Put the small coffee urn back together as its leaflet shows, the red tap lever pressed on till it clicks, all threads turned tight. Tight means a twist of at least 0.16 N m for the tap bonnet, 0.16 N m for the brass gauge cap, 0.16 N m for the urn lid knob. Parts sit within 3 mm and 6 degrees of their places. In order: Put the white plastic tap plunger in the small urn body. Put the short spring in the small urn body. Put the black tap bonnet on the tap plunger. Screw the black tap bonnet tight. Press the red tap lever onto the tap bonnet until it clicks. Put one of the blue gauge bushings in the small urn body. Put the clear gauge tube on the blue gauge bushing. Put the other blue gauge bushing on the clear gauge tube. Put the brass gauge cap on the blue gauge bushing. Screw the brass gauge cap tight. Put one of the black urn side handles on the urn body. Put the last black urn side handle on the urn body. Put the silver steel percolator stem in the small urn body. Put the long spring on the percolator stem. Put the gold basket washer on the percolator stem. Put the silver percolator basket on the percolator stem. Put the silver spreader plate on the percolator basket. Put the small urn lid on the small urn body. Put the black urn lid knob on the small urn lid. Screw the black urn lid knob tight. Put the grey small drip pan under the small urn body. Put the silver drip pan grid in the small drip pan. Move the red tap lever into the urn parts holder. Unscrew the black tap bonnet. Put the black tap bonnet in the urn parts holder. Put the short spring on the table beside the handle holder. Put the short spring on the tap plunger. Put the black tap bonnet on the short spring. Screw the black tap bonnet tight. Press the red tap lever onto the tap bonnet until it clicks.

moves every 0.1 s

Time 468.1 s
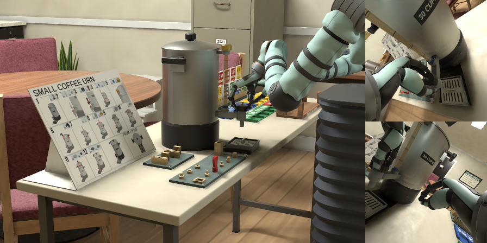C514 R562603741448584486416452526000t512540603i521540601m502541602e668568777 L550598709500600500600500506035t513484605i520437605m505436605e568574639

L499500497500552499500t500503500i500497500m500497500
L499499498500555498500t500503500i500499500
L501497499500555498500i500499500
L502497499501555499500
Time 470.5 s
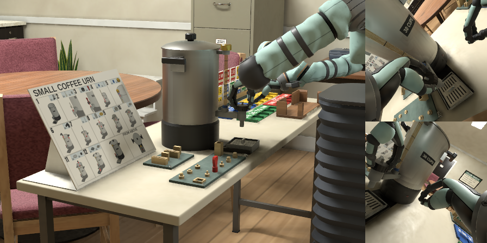C514 R561603741448584486416452526000t512540603i521540601m502541602e668568777 L549599709502600500595498469029t514481604i521439605m505439605e550560629

L501498499500461502500t500484496m500506498
L501498499500472502500
Rm499501501 L500498500500477501500e546532523
L500497500500479501500t501487497i499505499m501506498e571538528
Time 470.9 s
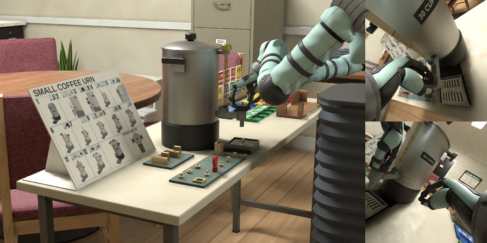C514 R561603741448584486416452526000t512540603i521540601m502541602e668568777 L549599709501600501599499517029t512481604i520440605m504439605e568574641

L500498498499482501500t502492498i499503499m501504499e563525526
L501499497t502498500i500499500m500501500
Lt501500500i500499500m499499500
L500498498t500501500i500499500m499499500
